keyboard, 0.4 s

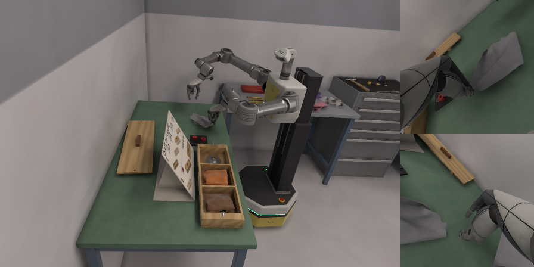R -3 721 1742, 0 100 0, -91 0 -41, 22, tips 14 25 134, 16 78 136, 7 47 80, -11 43 71. L 143 794 1509, 0 100 0, 100 0 0, 0, tips 17 -43 136, 19 -54 135, 7 -49 67, -11 -47 60. Base. Camera 866, 4 51 86, 100 -7 0

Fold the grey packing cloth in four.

R> f2 s13 q1 L> a1 r1 s16 q5
